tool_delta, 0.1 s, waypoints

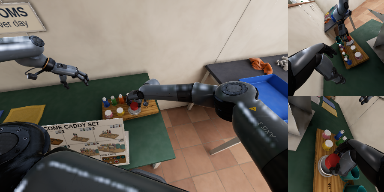R -65 631 421, 0 100 0, -95 0 32, 46, tips 16 14 123, 26 77 125, 6 76 125, -13 42 57. L -370 456 436, 0 100 0, -93 0 -36, 83, tips 17 3 124, 28 -96 125, 6 -97 125, -13 -40 67. Base. Head 16 52. Camera 736, 0 79 62, 100 0 0

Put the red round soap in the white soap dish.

R496504507500500503485t500511499i499494500m500494499r500499500 L501500500500500502501t500500500i500500500m500500500r500500500 B500500500 E501499
